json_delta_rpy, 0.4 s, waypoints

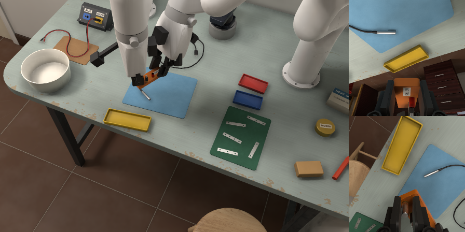R 478 -46 987, 0 0 -100, -74 -67 0, 14. L 402 -21 972, 40 -14 -91, 34 94 0, 29. Camera 949 336 1679, -49 -28 -83, -51 86 1

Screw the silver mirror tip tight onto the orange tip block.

{"right": {"position": {"x": 3.5, "y": 7.0, "z": 1.0}, "rotation": {"roll": 0.3, "pitch": 0.0, "yaw": 57.6}}, "left": {"position": {"x": -0.1, "y": 0.0, "z": -0.1}, "grip": 0.00}}
